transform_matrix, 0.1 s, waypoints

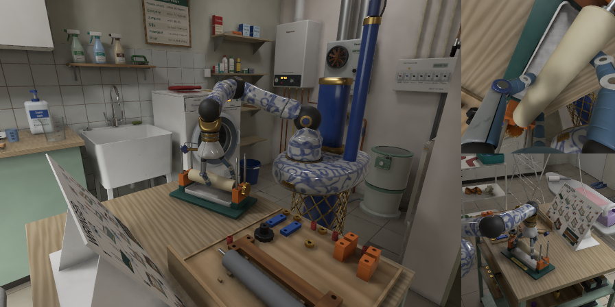R 496 -111 84, 1 0 -100, -97 -23 -1, 103, tips 0 -12 148, 72 44 144, -68 44 144. Base. Camera 1005 517 444, -66 -69 -30, -72 69 1
matrix: 0.227 -0.974 0.006 0.496 -0.974 -0.227 0.005 -0.111 -0.003 -0.007 -1.000 0.084; gripper: 0.103; thumb: 0.000 -0.012 0.148; index: 0.072 0.044 0.144; middle: -0.068 0.044 0.144
base: 0.000 0.000 0.000

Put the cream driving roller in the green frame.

matrix: 0.226 -0.974 0.012 0.496 -0.974 -0.226 0.005 -0.111 -0.002 -0.013 -1.000 0.084; gripper: 0.140; thumb: 0.000 -0.026 0.144; index: 0.091 0.055 0.131; middle: -0.088 0.055 0.132
